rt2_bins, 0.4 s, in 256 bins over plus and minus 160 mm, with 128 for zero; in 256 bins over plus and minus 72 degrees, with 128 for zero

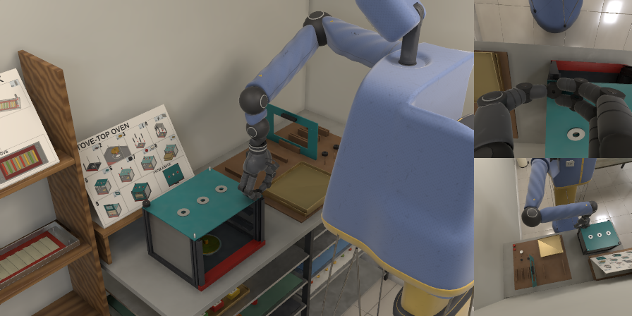R 544 1 222, 0 0 -100, 1 100 0, 13, tips 0 -21 158, 15 16 159, -15 14 160. Base. Camera -582 1253 1440, 59 -60 -54, -72 -69 -2

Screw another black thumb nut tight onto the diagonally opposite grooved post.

0 126 129 128 128 128 59 255 128 127 128 128 128 128 128 128 128 128 128 128
